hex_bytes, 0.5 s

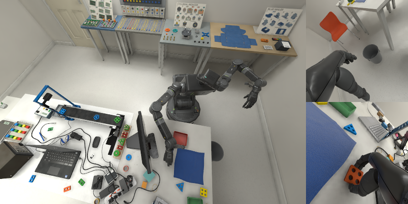R 106 1149 40, 0 100 0, -13 0 -99, 47, tips 15 15 124, 23 78 125, 6 78 125, -10 40 60, -21 40 54. L 903 1090 560, 0 100 0, 38 0 93, 96, tips 15 12 123, 21 -106 124, 4 -106 125, -13 -107 122, -28 -104 102. Base. Camera 1163, -3 88 47, 100 3 0

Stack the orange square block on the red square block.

8D96FD62E8118197E8A898008008008008008008008008007F58147E67F88197CF800800800800800800000800800800800800800800800800800800800800800800800800800
